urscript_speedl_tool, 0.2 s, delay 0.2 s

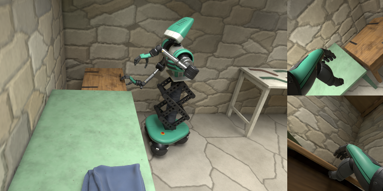R -113 983 2118, -93 33 -18, -32 -94 -6, 54, tips 14 13 124, 21 82 126, 4 81 125, -12 81 122, -28 84 109. L 44 645 1770, -22 98 1, 97 22 -7, 74, tips 15 -2 124, 21 -91 125, 4 -91 125, -13 -93 121, -27 -90 109. Base. Camera 1750, 5 47 88, 99 -11 0

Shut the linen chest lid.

speedl(in_tool([-0.001, -0.010, 0.002, 0.01, 0.01, 0.01]), a=5) # right
rq_move(153) # right
set_thumb([0.000, 0.000, 0.000]) # right
set_index([0.000, 0.000, 0.000]) # right
set_middle([0.000, 0.000, 0.000]) # right
set_ring([0.000, 0.000, 0.000]) # right
set_little([0.000, 0.000, 0.000]) # right
speedl(in_tool([0.000, 0.000, 0.000, 0.00, 0.00, 0.00]), a=5) # left
rq_move(58) # left
set_thumb([0.000, 0.000, 0.000]) # left
set_index([0.000, 0.000, 0.000]) # left
set_middle([0.000, 0.000, 0.000]) # left
set_ring([0.000, 0.000, 0.000]) # left
set_little([0.000, 0.000, 0.000]) # left
set_base([0.000, 0.000, 0.00])
